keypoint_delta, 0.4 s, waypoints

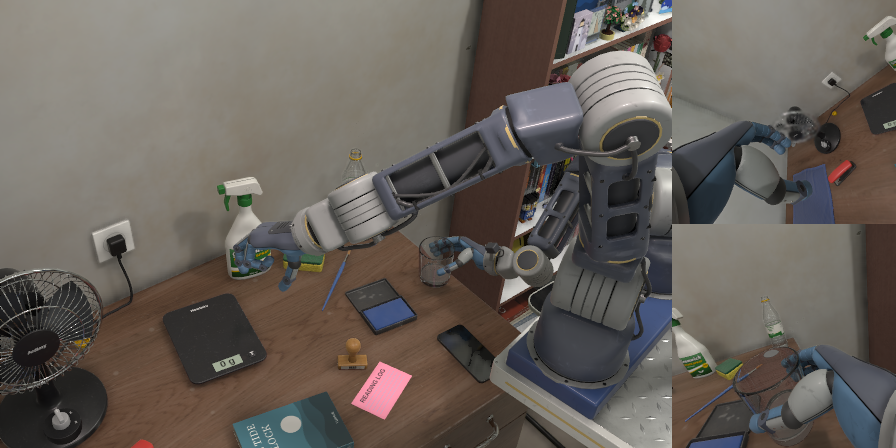R 252 1162 1279, -91 40 -9, -11 -2 99, 70, tips 13 -1 105, 17 82 105, 3 81 105, -11 79 103. L -89 764 804, -25 97 -5, 88 20 -44, 48, tips 12 -9 104, 20 -69 105, 6 -69 105, -8 -34 55. Camera 1263, 1 64 77, 100 -2 0

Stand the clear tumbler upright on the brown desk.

R505539492500495505498498475t502539495i500481501m501488499r500495500 Lt499501500i500500500m500500500r500500500
